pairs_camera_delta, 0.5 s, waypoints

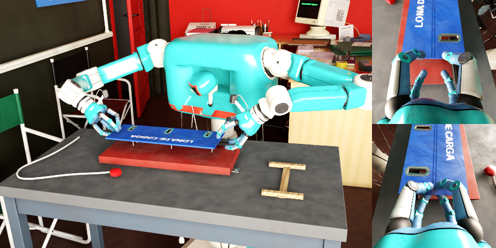R -244 22 1445, 77 63 -2, -61 73 -32, 12, tips 0 -11 120, 13 0 121, 0 15 122, -15 0 122. L 127 47 1321, -70 55 46, -23 -78 58, 47, tips 0 30 123, 31 0 123, 0 -30 123, -30 0 123. Base. Camera 578, -4 -94 -34

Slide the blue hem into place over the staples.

R: position x=+0 y=+0 z=+0 rotation rx=+0.2 ry=-0.3 rz=+0.8 grip=-12 thumb thumb_x=-1 thumb_y=+3 thumb_z=-1 index index_x=-13 index_y=+6 index_z=-7 middle middle_x=-3 middle_y=-25 middle_z=-18 ring ring_x=+24 ring_y=+4 ring_z=-18 | L: position x=-25 y=+0 z=+7 rotation rx=+0.0 ry=+0.4 rz=+0.2 grip=-6 thumb thumb_x=+0 thumb_y=-2 thumb_z=+0 index index_x=-3 index_y=+0 index_z=+0 middle middle_x=+0 middle_y=+3 middle_z=+0 ring ring_x=+3 ring_y=+0 ring_z=+0 | base forward=+0 left=+0 turn_left=+0.0
